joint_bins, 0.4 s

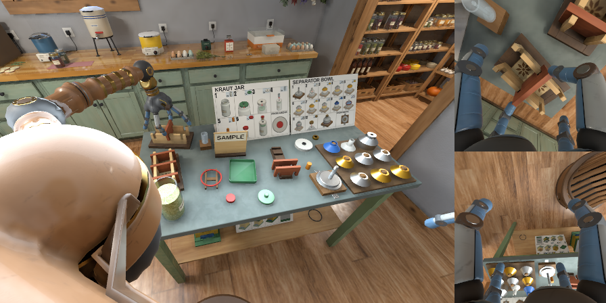R joints 63 78 -68 117 89 -115 -38, 584 -343 231, 0 0 -100, 0 100 0, 195, tips 0 -110 179, 109 0 179, 0 109 179, -109 0 179. L joints 90 90 -94 78 98 -83 23, 542 785 109, 8 -11 -99, -81 -59 0, 105, tips 0 62 178, 116 0 177, 0 -63 178, -124 0 174. Torso joints 301. Base. Head 37 44. Camera 101 52 689, 57 44 -70, 61 -79 0

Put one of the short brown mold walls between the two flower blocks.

128 128 128 128 128 128 128 255 128 128 128 128 128 128 128 128 128 128 128 128 124 132 122 134 118 128 138 119 128 128 128 128 128 128 128 128 128 128 128 128 128 128 128 128 128 128
